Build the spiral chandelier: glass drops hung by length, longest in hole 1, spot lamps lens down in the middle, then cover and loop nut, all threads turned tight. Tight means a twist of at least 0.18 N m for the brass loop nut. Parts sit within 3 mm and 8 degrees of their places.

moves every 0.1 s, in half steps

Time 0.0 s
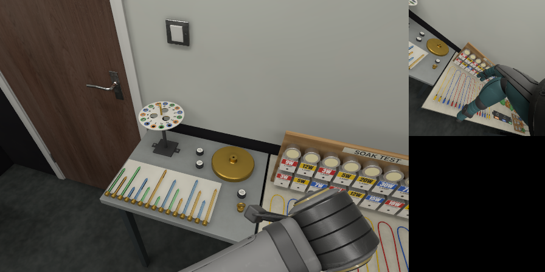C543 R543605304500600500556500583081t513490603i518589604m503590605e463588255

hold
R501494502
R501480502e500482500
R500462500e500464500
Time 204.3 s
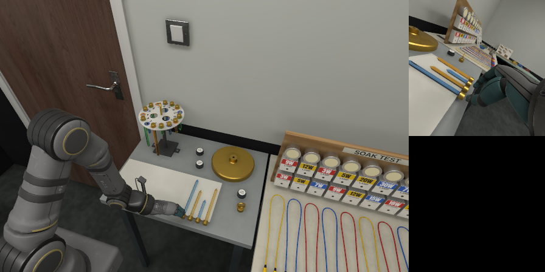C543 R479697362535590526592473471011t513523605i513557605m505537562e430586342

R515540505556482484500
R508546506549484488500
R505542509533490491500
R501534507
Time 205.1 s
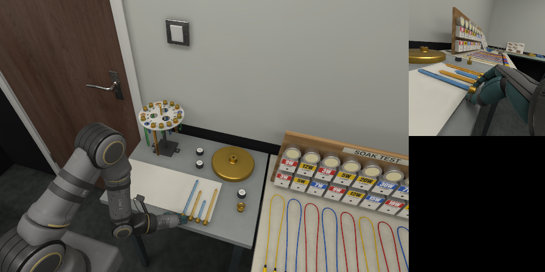C543 R481707364538574556592474472009t514524605i513556605m505537562e441603352

R501502501500500500500
Rt498497500
Rt497496500
Rt498501500i500497500
Rt498503500i500495500
hold
Rt499503500i501495500
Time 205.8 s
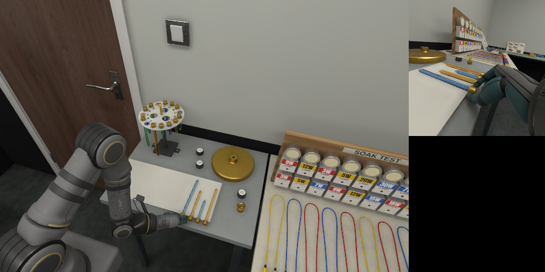C543 R481707364538574556592474472007t514526604i513554606m505537562e441604352

Rt500509498i502489497m500500499
Rt501519492i504479491m500500497
Rt502528487i505472485
Rt501525489i503476488m500500497
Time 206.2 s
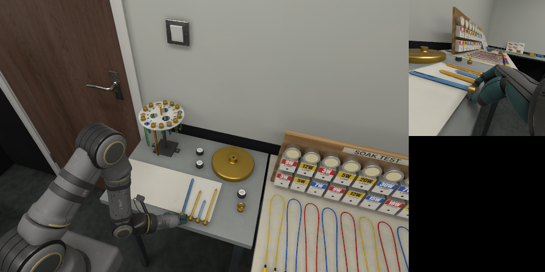C543 R481707364538574556592474472004t514528604i516551605m505537559e441604352

Rt501517494i500483493m500500497
Rt501513496i500487495
Rt501511496i501489496m500500497
hold
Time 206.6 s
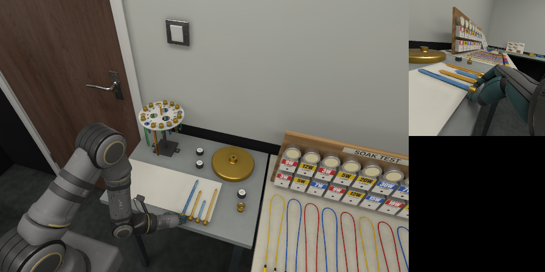C543 R481707364538574556592474472004t514527604i513552605m505537556e441604352

Ri502488496m499497497
hold
hold
hold
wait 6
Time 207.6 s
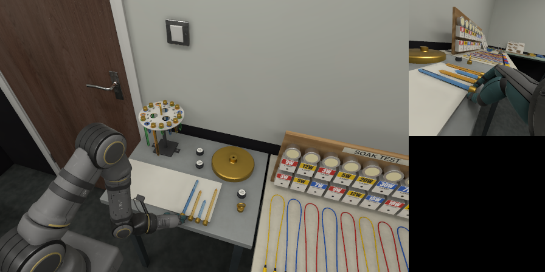C543 R481707364538574556592474472003t514527604i513552605m505534554e441604352

R500494500
R500486500
R500474500
R501466501499502501500
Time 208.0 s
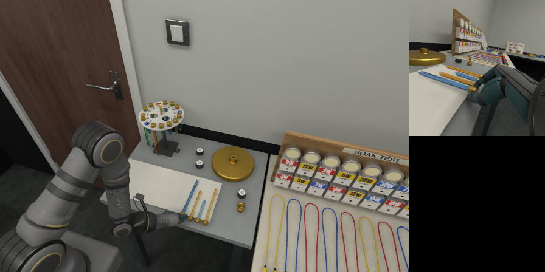C543 R481704364538574556592474472003t514527604i513552605m505534554e441602351

R501458504494510505500
R500450511488522508500
R492438521483528511500
R483426532475526512500
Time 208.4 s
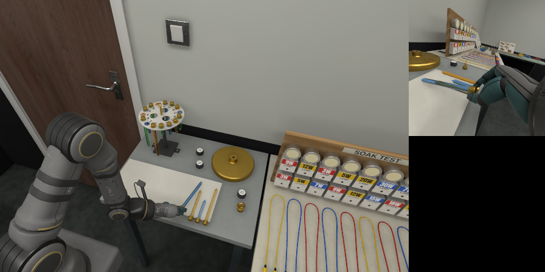C543 R480695366541580544589475462003t513527604i513552605m505534554e434590345

R473408544470516514500
R460392554463504516500
R447384555460492515500
R441384549460480513500
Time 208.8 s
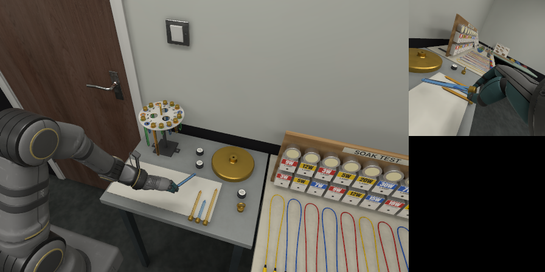C543 R474679374536589527590475464003t513527604i513552605m505534554e422577331

R439386543461472511500
R438390539463464507500
R439392537464460506500
R439396537465456503500
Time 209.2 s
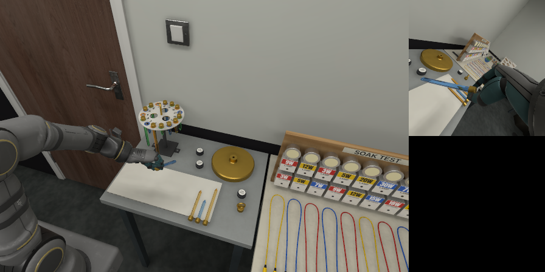C543 R461656381527596511596474492003t513527604i513552605m505534554e413571316

R443398539465454500500
R445402543465452497500
R449406548466452496500
R451408553465450494500
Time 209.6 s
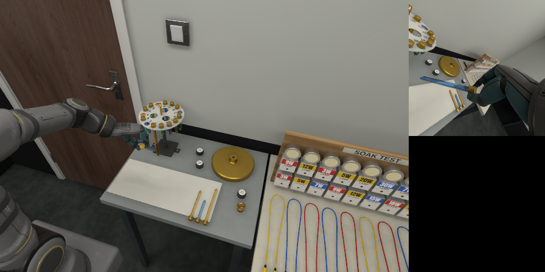C543 R451639389527596498593475526003t513527604i513552605m505534554e409570308

R457410559465450492500
R461416566466450490500
R466422575467452487500
R473426582467452485500
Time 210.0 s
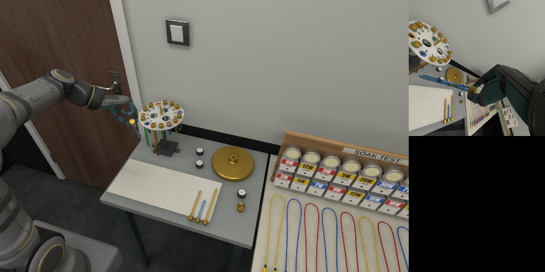C543 R444624400535593487579478558003t513527604i513552605m505534554e409570311

R481432591467454482500
R488440601467456479500
R494452609466458477500
R500462615464462476500
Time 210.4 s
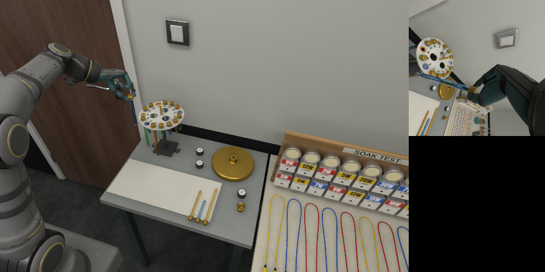C543 R442613418551583479558485580003t513527604i513552605m505534554e412573325

R507476616461466473500
R511492612460472472500
R511510583467482476500
R508518550475490482500
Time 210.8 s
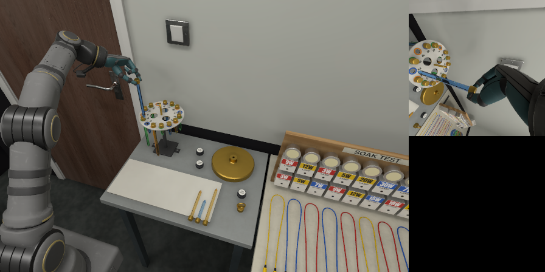C543 R443612436566569470543497590003t514527604i513552605m505534554e413585346

R505514520485496489500
R504508507492498494500
R501504501
hold
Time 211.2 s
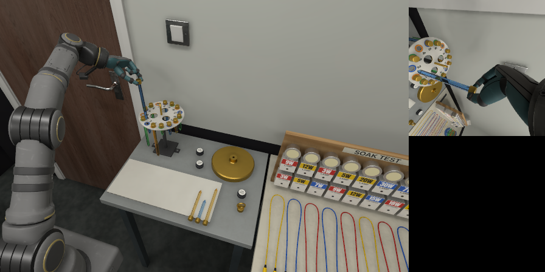C543 R444613437569564468542500591003t514527604i513552605m505534554e412590351

R501500499
hold
hold
hold
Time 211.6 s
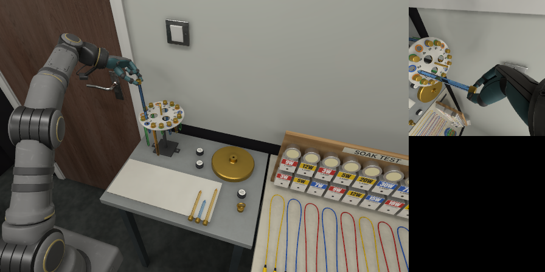C543 R444613437569564468542500591003t514527604i513552605m505534554e412589351

hold
hold
hold
R506504497501500501500
R507512496501500504500
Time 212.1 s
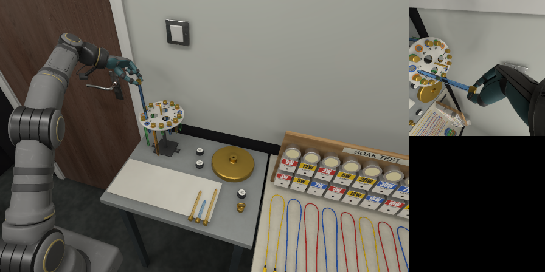C543 R444613437569564468542500591003t514527604i513552605m505534554e412589350

R506518497503500506500
R503524497
R501530499
R501540499500500500500
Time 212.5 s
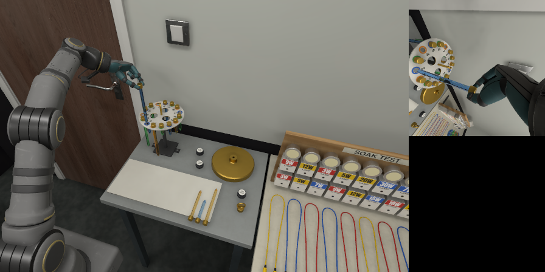C543 R444618437568566469542500591003t514527604i513552605m505534554e413588349

R503554500
R503568500
R503588500
R501604499
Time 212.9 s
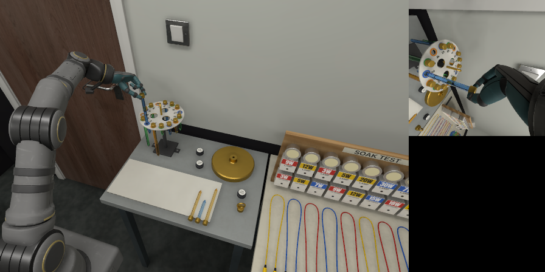C543 R445629437568566469542500591003t514527604i513552605m505534554e414589350

R500614500
R500614500
R500602500
R501584499
